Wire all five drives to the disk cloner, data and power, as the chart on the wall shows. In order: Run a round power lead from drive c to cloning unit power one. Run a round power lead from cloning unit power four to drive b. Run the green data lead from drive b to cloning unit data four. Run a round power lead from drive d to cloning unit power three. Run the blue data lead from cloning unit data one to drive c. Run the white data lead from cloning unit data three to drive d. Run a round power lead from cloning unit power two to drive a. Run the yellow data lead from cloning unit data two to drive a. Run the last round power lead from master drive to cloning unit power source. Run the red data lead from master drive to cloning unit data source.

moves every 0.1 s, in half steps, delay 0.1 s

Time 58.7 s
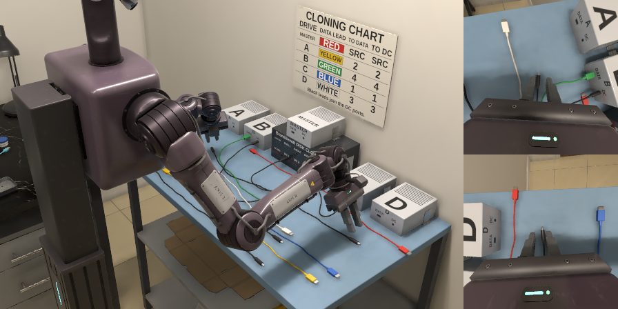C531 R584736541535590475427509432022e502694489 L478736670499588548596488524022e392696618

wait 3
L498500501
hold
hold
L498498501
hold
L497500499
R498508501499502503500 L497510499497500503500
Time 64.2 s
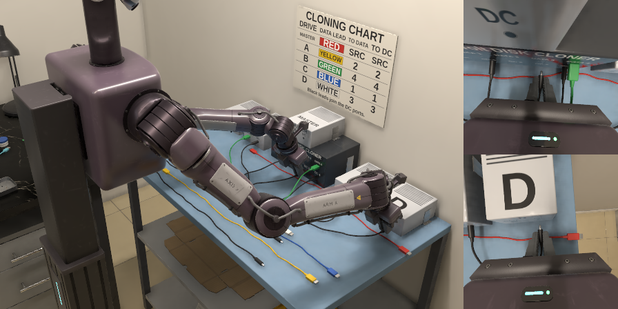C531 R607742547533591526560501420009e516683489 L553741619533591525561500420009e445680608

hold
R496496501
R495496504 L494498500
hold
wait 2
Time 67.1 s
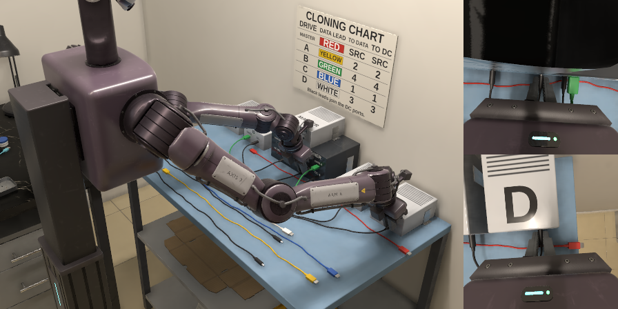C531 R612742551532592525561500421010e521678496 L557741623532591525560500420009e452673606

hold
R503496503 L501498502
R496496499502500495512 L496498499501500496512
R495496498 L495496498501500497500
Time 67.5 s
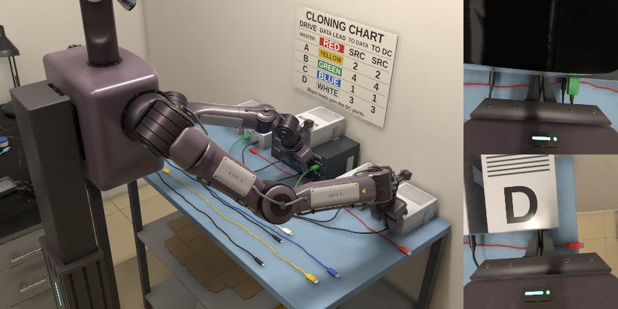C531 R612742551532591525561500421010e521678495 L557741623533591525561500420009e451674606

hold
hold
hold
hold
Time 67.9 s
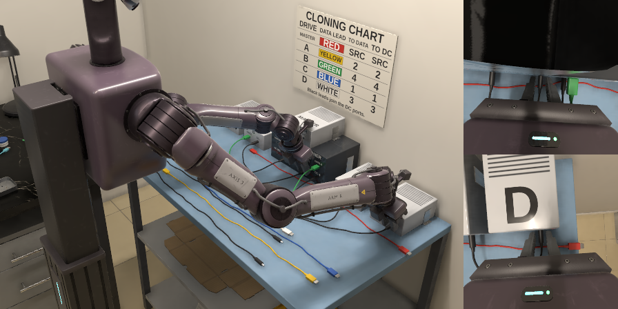C531 R612742551533591525561500421022e520680493 L557741623533591526561500420021e450676607

R496494499 L494496500
R493484498 L490486497
R487472494500502500500 L487472494
R478460486500508500500 L480448490
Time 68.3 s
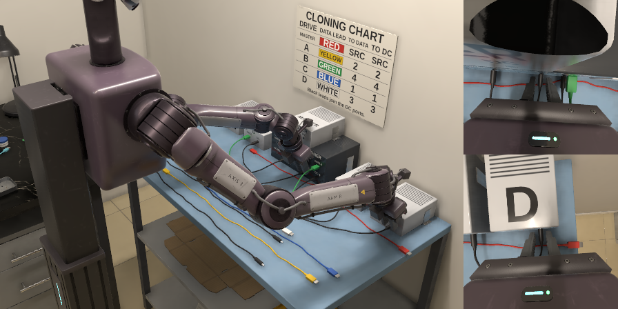C531 R611740550534591525561500421022e519680493 L556739622533591526560500420021e449677607

R469452477500516500500 L472430487500496500500
R456456467500528500500 L452428491500488500500
R447464459502540499500e462532477 L434436498500482500500
R442476455507550495500 L412456510501470497500
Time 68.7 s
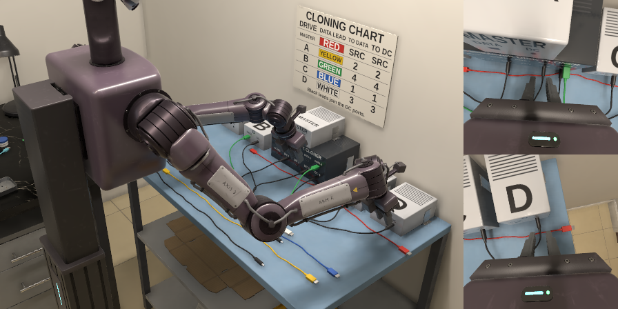C531 R604731544537591520547500412022e514685488 L549725620532590528565500424021e443682608

R438486452511556490500 L397478521504460492500
R437492452515558488500 L387492527508454487500
R438492452519558487503 L383498529509450484500
R440496451519556487500 L383504529509450482500
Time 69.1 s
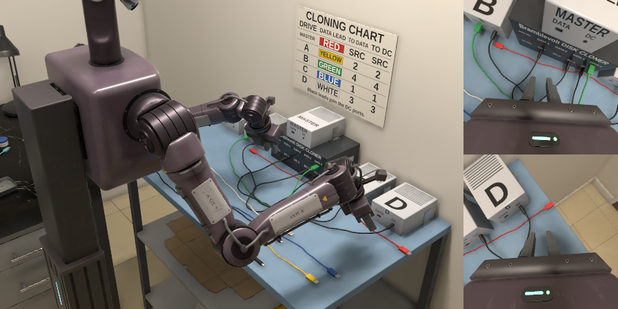C531 R591728534550586510507507401022e499695479 L527720624529587540584496447021e426692611

R442502448519556489500 L383508530508452480503
R442510450523556492500 L384514532505452479500e405492550
R440516451520556497500 L386520532503450478500
R440520451513556508500 L387528534498450482500
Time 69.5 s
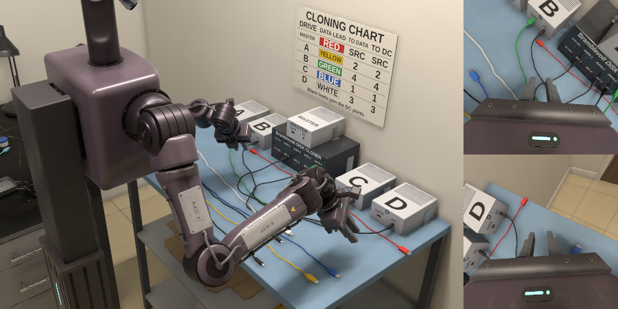C531 R578729522558581499466524409025e484695462 L502722631525580554597484480021e405693623

R443522452507556514500 L387534535493452487500
R449520457503550516500 L389538535490454491500
R457518462501542515500 L392536532488454496500
R467512473500532511500 L402532528485458501500
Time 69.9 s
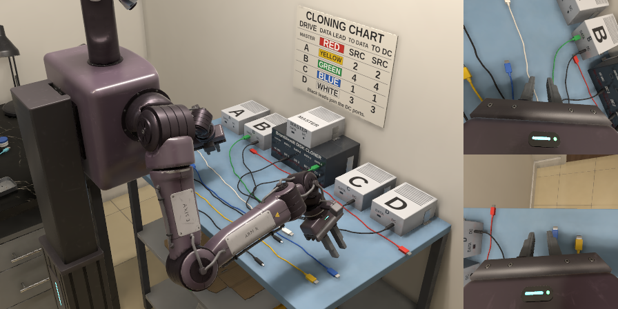C531 R567734513546587483431523431025e476697461 L478730639512582557595474516024e385690627

R479508484500520506500 L418526525485464505500
R490504491499510504500 L440520517489474506500
L463512509493484505500
L482504504497492503500
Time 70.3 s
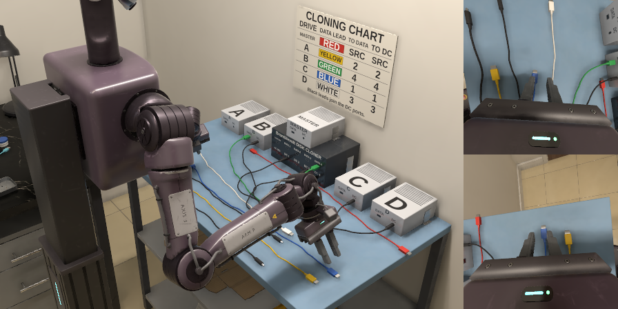C531 R563736509540589477421520441025e474698463 L462735643497587549589480540024e373692619

hold
hold
hold
hold
R499498498 L500500500
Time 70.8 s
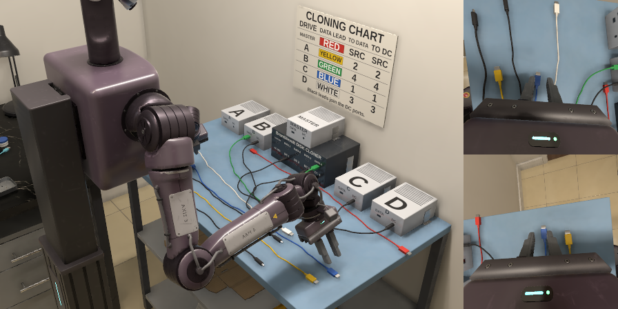C531 R563736509539589477422520441025e474698463 L461736644495587549588481543024e373693618

R501498497
hold
L499498498
R497500499
hold
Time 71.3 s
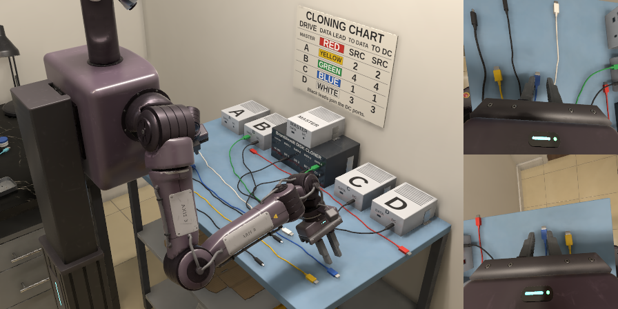C531 R564736509539589477422520441025e474698464 L461736644495587549589481542024e373693618

R497504499499500503500 L498504501499500503500
R498514501494498506500 L498516501496500506500
R499528503489498512500 L499528498489500512500
R501538502487498517500 L499538496485500518500
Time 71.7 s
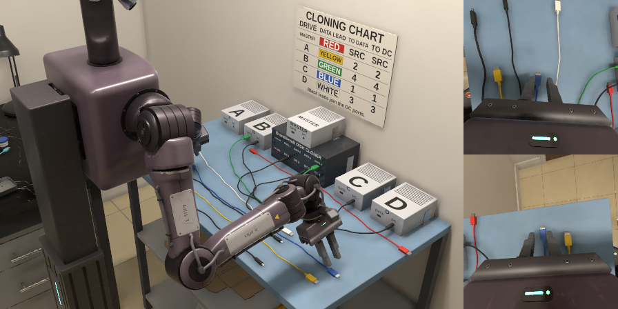C531 R563738509536590474421515440025e475698464 L461738644492588546589485543024e374694617

R501536502487498517500 L499538496487500517500
R500528500489498512500 L499530496491500512500
R497518499494500506500 L497518499494500506500
R496510499499500503500 L496510499497500503500
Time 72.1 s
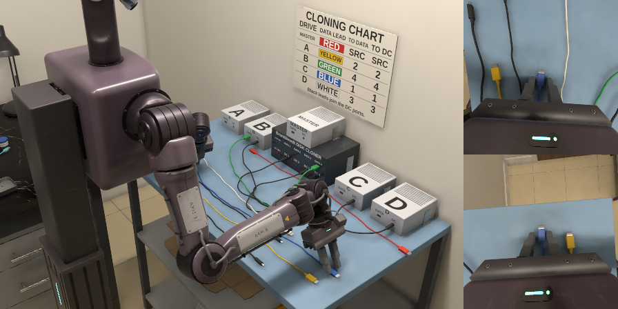C531 R564746509527590467421501438025e480699469 L461746643482591539590499544024e380698612

R496506499 L496506501
hold
hold
R500498500500500500475 L499500498500500500476
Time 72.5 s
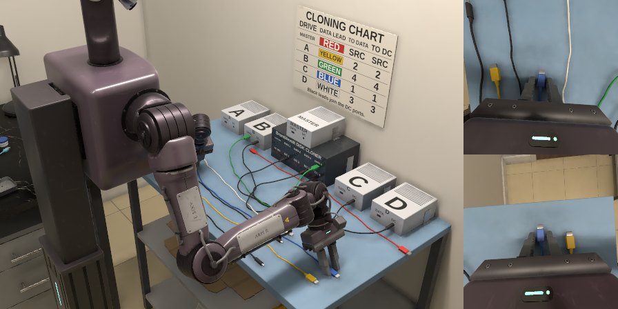C531 R563747509526591467421500438025e480699469 L461747643482591538590500544024e381698612

hold
hold
L498498501
hold
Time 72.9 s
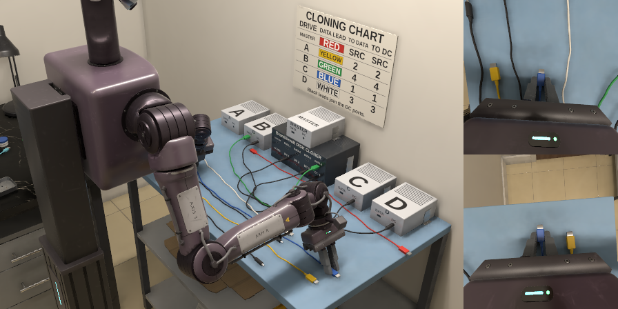C531 R564747509526591467421500438015e481699469 L461747643481591538590500544015e381698612

hold
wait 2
R496490501501498497500 L499490496503502497500
R494480506502496495500 L504478492504504494500
R491468516509490488500 L514462491511510488500
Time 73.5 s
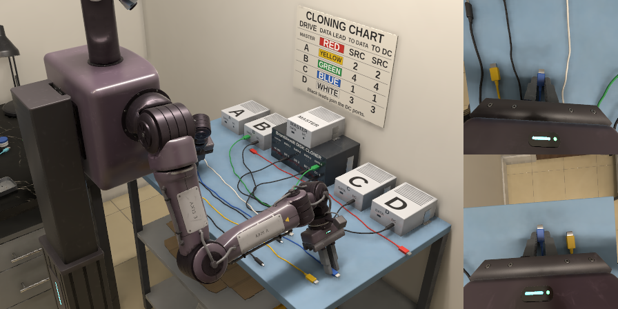C531 R564746510527591467422501438015e480699469 L461746643482591539590499543015e381698612

R491460529511482483500 L530448487518518479500
R496460548510470481500 L550440486525530474500
R501468570507460483500 L569438486526540478500
R507480587502454487500 L586440491522546490500
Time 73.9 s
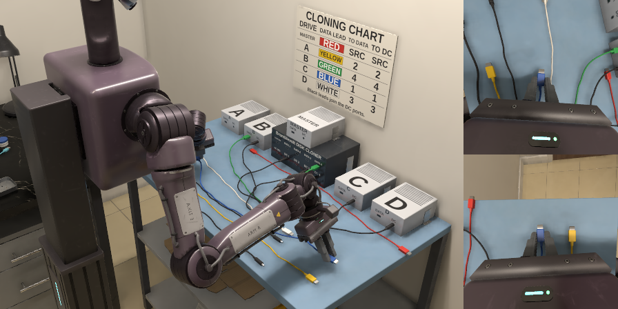C531 R562739516541589478432513428015e478698464 L468736640501586551594482529015e378692621

R513490597497448491500 L599446493515550501500
R514494599494446494500 L606454493508552512500
R514492599490446497500 L607460492502554518500
R514490599490444501500e545504561 L607470492497554522500
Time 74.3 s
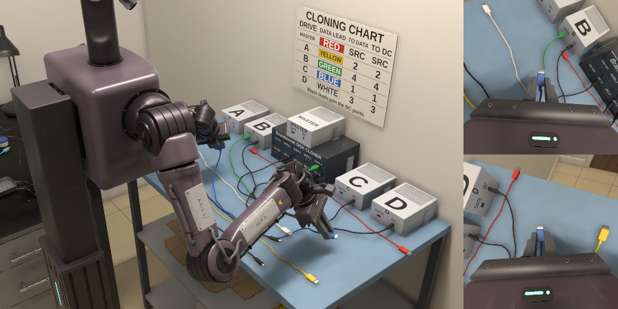C531 R565736537553585494465516408015e488695464 L489724639522579557597480490015e389690628

R514488599489444504500e539508573 L608482494493552524500
R514488599487446507500 L613492496492552524500
R516488598488446508500 L612500499489554523500
R517486598488446508500 L603508498491552516500
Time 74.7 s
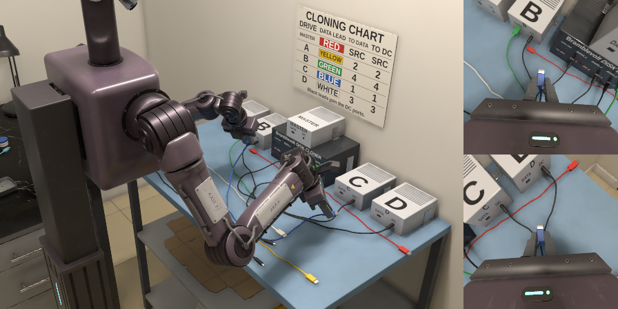C531 R569734559550586508505506400015e496696480 L514720638527586543588496452015e412696615

R516488594489448510500 L587518499493546509500
R513498585492452507500 L563530505497536503500
R512512570497458503500 L541536509500524500500e529472524
R512526547501468502500 L520532508500514500500e514480523
